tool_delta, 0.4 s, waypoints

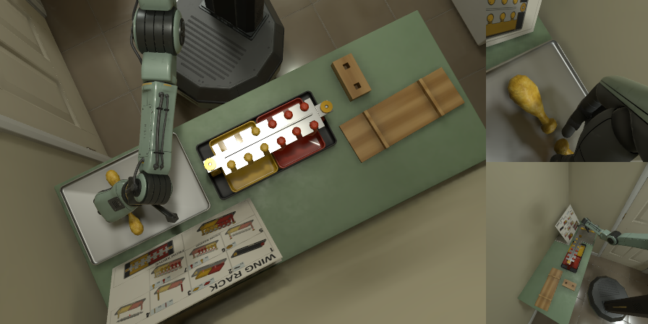R -344 1162 40, -16 94 30, -85 2 -53, 14, tips 20 33 149, 21 80 150, 8 52 89, -13 48 80. Base. Camera 2028, -1 99 12, 100 1 0

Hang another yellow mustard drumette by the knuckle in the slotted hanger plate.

R500500500500500500491t499506500i500492500m500500500r500500499 B500500500
